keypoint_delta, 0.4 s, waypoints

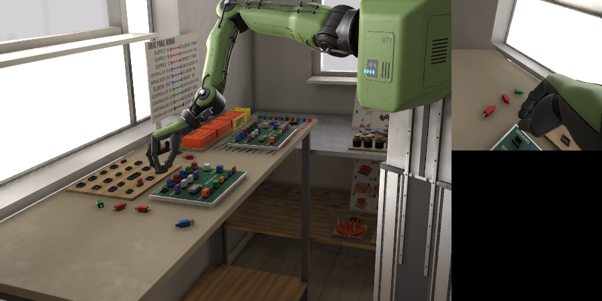R -191 451 1314, -18 96 -24, -98 -18 2, 3, tips 15 37 124, 23 51 124, 7 59 126, -10 43 55. Base. Camera 545, -1 30 95, 100 4 0

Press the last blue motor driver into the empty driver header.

R496515493504503517512506516t498515494i500499500m499486493r500500500 B500500500
